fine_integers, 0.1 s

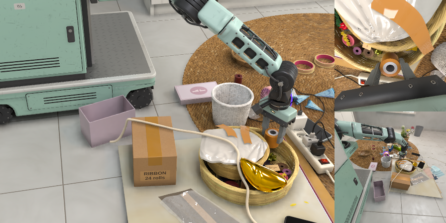R 622 -649 113, 0 0 -100, -49 87 0, 49. Camera 6 -1734 1072, 19 79 -59, 97 -22 2
62247,-64857,11268,7962,-30375,-32,4872

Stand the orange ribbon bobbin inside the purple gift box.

62164,-64851,12825,7961,-30367,-50,3581
